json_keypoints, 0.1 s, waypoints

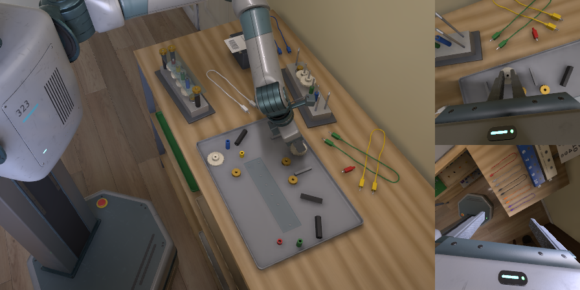R 333 -502 1227, 0 0 -100, 0 -100 0, 128. L 676 294 816, 37 20 -91, 48 -88 0, 18. Base. Camera 643 -458 1789, -17 57 -80, 97 26 -2
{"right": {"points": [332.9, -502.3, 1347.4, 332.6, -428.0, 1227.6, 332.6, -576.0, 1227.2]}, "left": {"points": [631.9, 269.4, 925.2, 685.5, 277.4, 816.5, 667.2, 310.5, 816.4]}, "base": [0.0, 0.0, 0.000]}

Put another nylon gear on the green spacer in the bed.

{"right": {"points": [332.3, -501.7, 1347.8, 332.1, -427.5, 1227.9, 332.1, -575.5, 1227.6]}, "left": {"points": [631.7, 272.2, 965.1, 681.3, 288.6, 856.6, 671.5, 306.1, 856.6]}, "base": [-0.1, 0.0, 0.000]}
